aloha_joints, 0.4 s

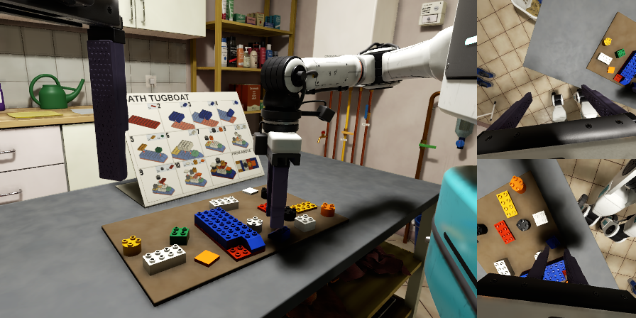R joints 78 72 -87 131 -98 86 37, 335 -285 62, 0 0 -100, -37 93 0, 37. L joints 113 29 -95 99 -69 93 -110, 429 99 234, 0 0 -100, 0 -100 0, 128. Torso joints 341. Base. Camera 236 251 318, 30 -92 -26, -95 -32 3
[1.969, 0.506, -1.662, 1.736, -1.211, 1.616, -1.918, 1.00, 1.366, 1.259, -1.514, 2.279, -1.707, 1.506, 0.639, 0.29, 0.341, 0.000, 0.000, 0.000]

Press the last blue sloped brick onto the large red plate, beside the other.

[1.967, 0.506, -1.663, 1.737, -1.213, 1.614, -1.917, 1.00, 1.363, 1.316, -1.544, 2.295, -1.723, 1.474, 1.198, 0.29, 0.342, 0.000, 0.000, 0.000]
